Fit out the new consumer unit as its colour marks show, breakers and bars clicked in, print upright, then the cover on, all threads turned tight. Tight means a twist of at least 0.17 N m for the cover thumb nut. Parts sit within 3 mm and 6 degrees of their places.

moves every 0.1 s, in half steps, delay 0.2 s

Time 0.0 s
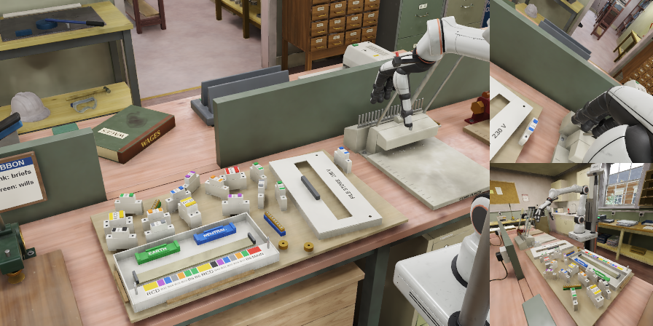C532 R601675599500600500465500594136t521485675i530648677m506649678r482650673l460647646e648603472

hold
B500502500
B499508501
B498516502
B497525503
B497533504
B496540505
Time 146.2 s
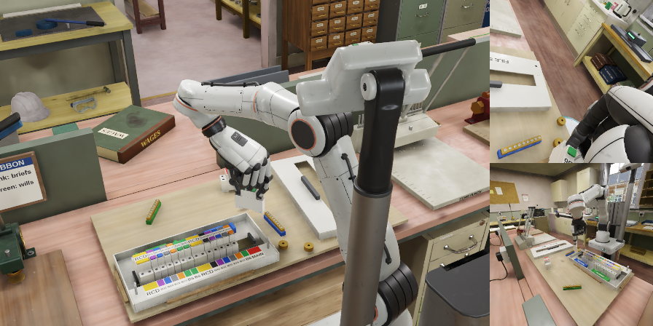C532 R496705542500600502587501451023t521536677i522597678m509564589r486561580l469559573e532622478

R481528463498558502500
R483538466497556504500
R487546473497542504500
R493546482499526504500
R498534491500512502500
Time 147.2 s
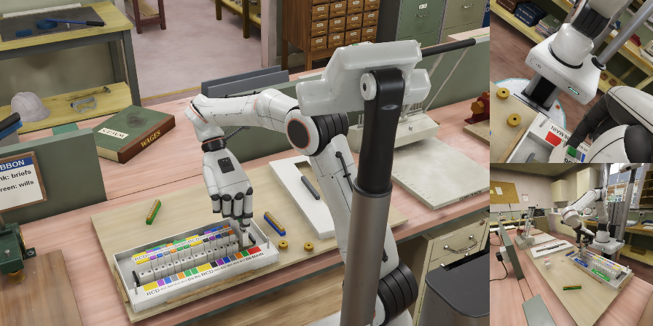C532 R489719531501600501543500410023t521536677i522597678m509564589r486561580l469559573e532624482

R500502498500500502500
R494508499497500504500
R491514496495500503500
R491518496
R493520494
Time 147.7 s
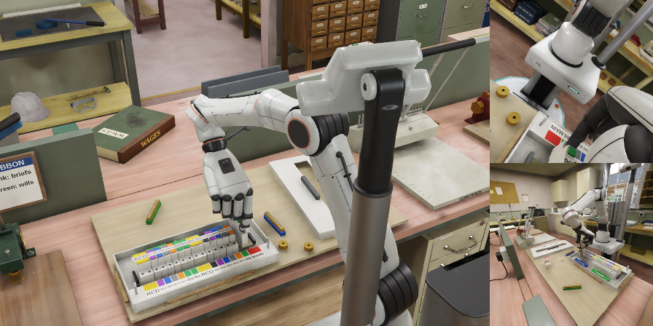C532 R488720531499600499542500409023t521536677i522597678m509564589r486561580l469559573e531625483

R497520495
R500516498
R502514500
R504516499
R502518498
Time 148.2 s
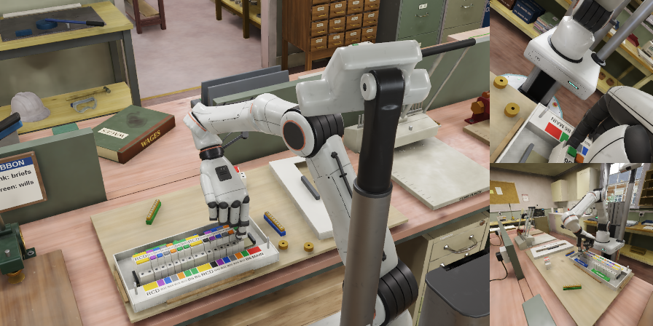C532 R486726530499600498543499409023t521537677i522597678m509564589r486561580l469559573e530627484

R502524498
R502528500
hold
R502516500
R502504500
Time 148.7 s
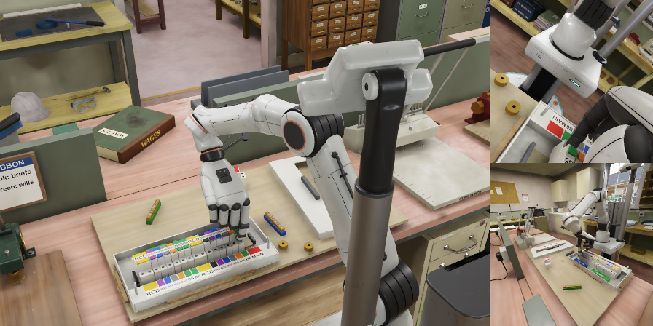C532 R486727530498600499542500409022t521537676i522597678m509564589r486561580l469559573e530627484

R502496500
R502490500
hold
hold
R502494498t501512497i501486497
R502496498t500505499i500494499
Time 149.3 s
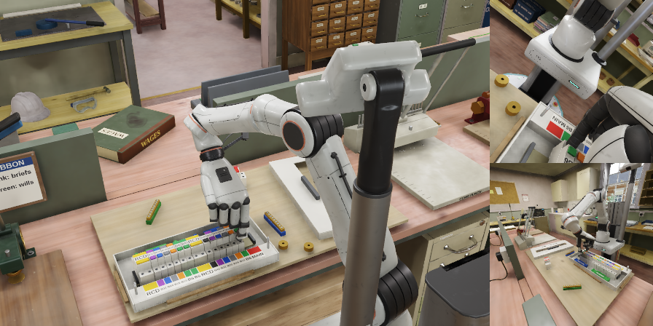C532 R486726530499600498543499410022t521537676i522598678m509564589r486561580l469559573e530627484

R502494498t500499500i500501500
R502488500t500499500
R502470502t500499500i500502500
R502454511500494498500t500498500i500502500
R501458545500476498500t500495500i500504500m500500501r500500501l500500501
R498474579503458496500t500489500i500509500m500499507r500498506l501498505
R498488600503448495500t500488500i500509500m500497510r500498505l500498504
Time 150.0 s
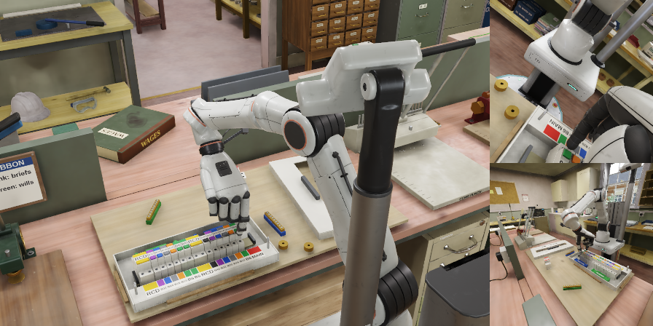C532 R486720531499600499544499410025t521535677i521600678m509564589r486561580l469559573e531626484

R497494604505444495500m500498511r500497509l501497508
R497498605507442495500m500500508
R497500605507442497500m500501506r500499507l501499506
R497500604507442497500r500500503
R499500606509442498500r500500503l501500502
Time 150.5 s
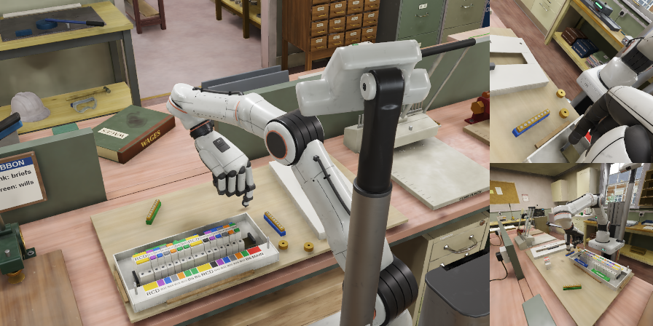C532 R485716559501600501583500444042t521522677i521611679m509562602r486557590l469555581e520641496

R498502608511440498500
R499502606510442500500
R497504602510444502500l500500501
R499506594510450502500
R499510573508460502500
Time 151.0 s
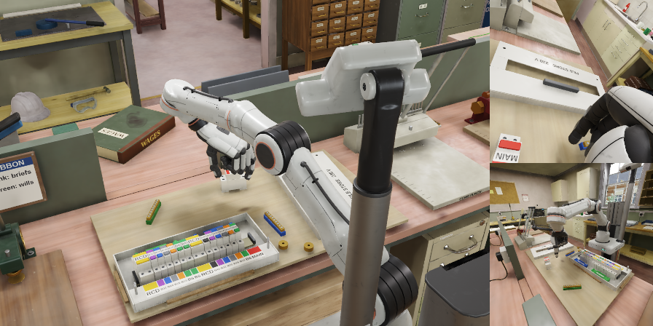C532 R484717585501600506599500488043t521522677i521611679m509562605r486557593l470555584e516648500

R499512553508470502500
R498508528506484501500
hold
hold
hold
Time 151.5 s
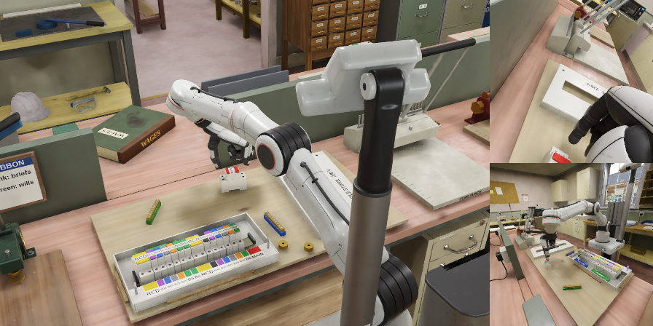C532 R484719602497600509598501520043t521522677i521611679m509562605r486557594l470555585e517650503

R503514496t500504500i500496499
R503530496502500500500t500506500i500494499
R502534498
R502528498t500505500i500496500
R502518498t500504500i500496500
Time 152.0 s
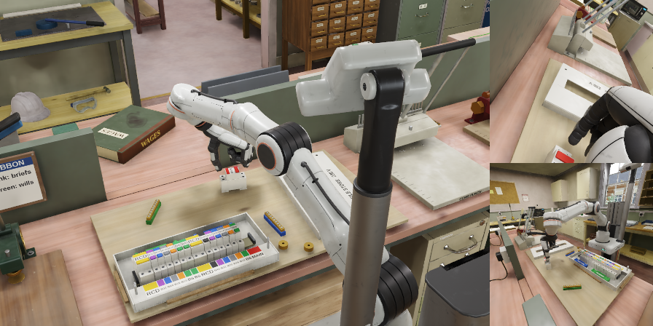C532 R484724602497599511598501521037t521526677i521606678m509562605r486557594l470555585e517650503

R502510498t500504500
Rt500504500i500496500
Rt500504500i500496500
Rt500504500
Rt500504500i499496500
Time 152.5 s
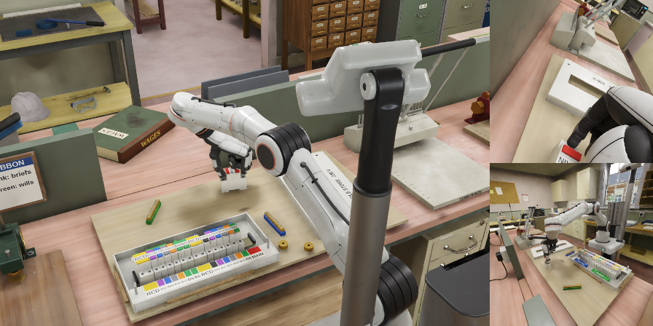C532 R484727602497599511598500521028t521532677i522601678m509562605r486557594l470555585e517650503

Rt500505500
Rt501500500i500496500
R502494498t501504499i501496499r500500499l501500499
R503472496t501510498i502490498m500500496r500500496l501501496
R502442488502504500500t501516496i502487497
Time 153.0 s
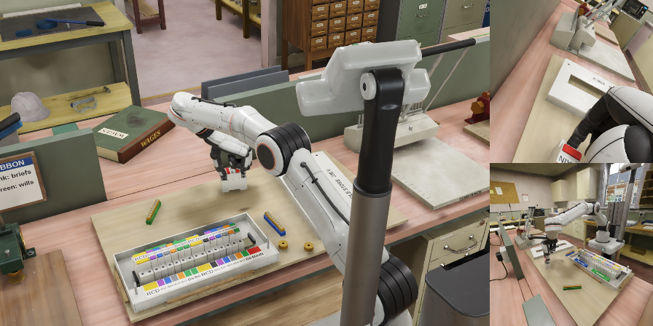C532 R484727602497599511598501521024t521535677i521598678m509562605r486557594l470555585e517650503

R507416465500518500500m500500495r500500496l501501496
R511412437500534500500t500515497i501486497m500500495r500500496l501501496
R514428411500548500500r500500496
R518452393498558500500m500500496r500501496l500501497
R519474390496562499500t501514497m500500496r500501496l500501497
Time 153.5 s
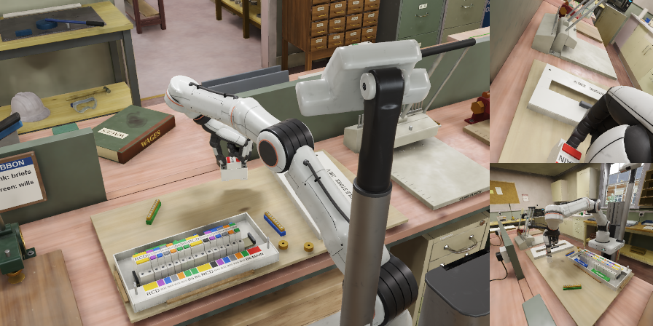C532 R485710593498599513600501503022t521537676i522597678m509562598r486557588l470557579e519643498

R519488390496562499500
R519498388496562499500m500500496r499501496l500501497
R519504388494562501500m500500496l500501497
R520510384494564501500
R521516388494562499500m500501497r500502498
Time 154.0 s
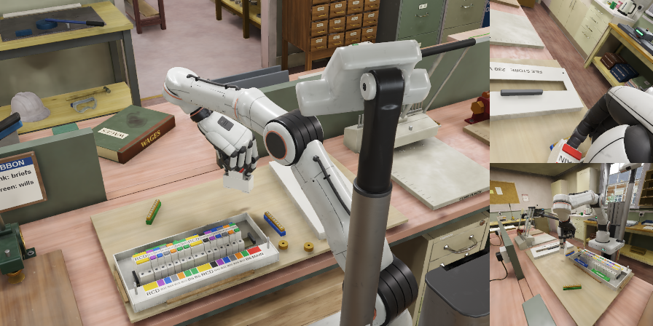C532 R489704567504599513589503454022t521537676i521597678m509562593r486558583l470558575e522635491

R520530392494558499500
R518542406496552501500
R514548433496538501500
R510546463496522501500
R505530485
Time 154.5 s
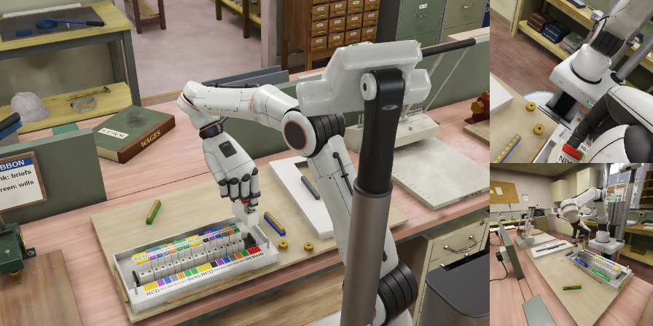C532 R494712536509599508549503413022t521537676i521597678m509563589r486560580l469559573e532624481

hold
R503498496
hold
R500498498
R496500499496500501500
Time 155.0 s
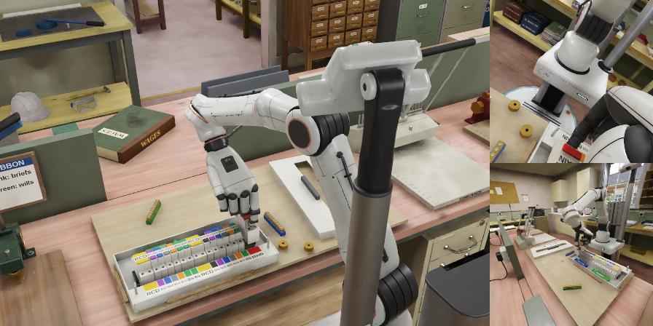C532 R495718533509599506543501410022t521537676i521597678m509563589r486560580l469559573e532624481

R490502498494500501500
R491508496
R493512494
R499516496
R500516498
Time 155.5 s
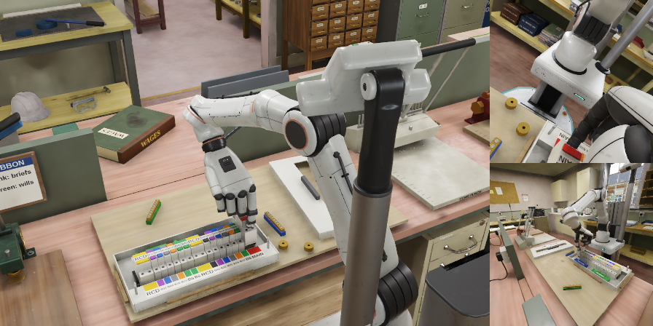C532 R492719533509600503543499410022t521537676i521597678m509563589r486560580l469559573e531626483

R502516498
R502514498
R502512498
R502508498
hold
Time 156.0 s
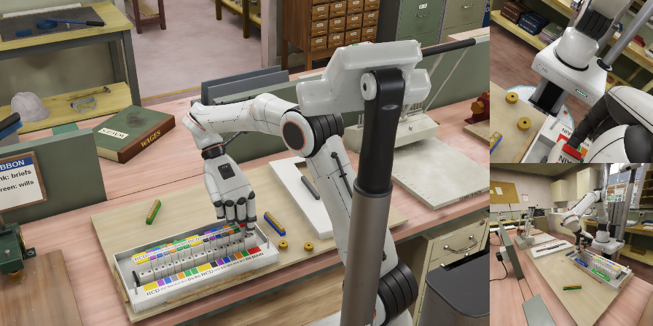C532 R492724533509600503544499410022t521537676i521597678m509563589r486560580l469559573e530627484

R502500500
hold
R502498498
R502498498
R502504498
